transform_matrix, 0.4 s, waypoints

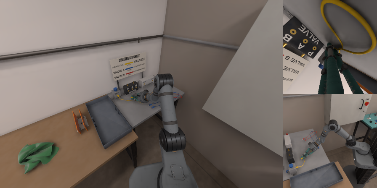R 744 116 20, 66 54 -52, -40 -33 -86, 16. Head -10 40. Camera 23 154 657, 76 -13 -64, -17 -99 0
matrix: 0.630 -0.401 0.665 0.744 -0.776 -0.325 0.540 0.116 0.000 -0.856 -0.516 0.020; gripper: 0.016
head: -0.171 0.691

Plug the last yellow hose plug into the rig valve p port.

matrix: 0.526 -0.440 0.727 0.754 -0.850 -0.271 0.451 0.115 -0.001 -0.856 -0.517 0.064; gripper: 0.000
head: -0.174 0.692
